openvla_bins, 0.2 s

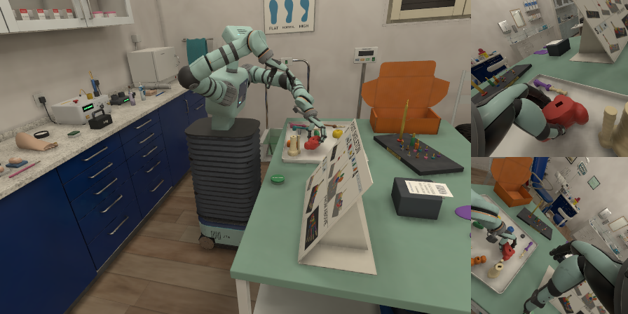R 181 -285 1153, 8 90 44, 96 6 -28, 81, tips 13 -10 103, 18 89 104, 3 90 105. L 369 -76 1332, -18 98 11, -78 -21 59, 33, tips 12 -14 105, 17 -61 105, 3 -59 105. Base. Camera 600, -8 -90 -44

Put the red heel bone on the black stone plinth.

128 128 128 128 128 128 255 128 128 128 128 128 128 128 128 128 127 110 120 128 128 128 58 128 128 128 128 128 128 128 128 128 128 128 128
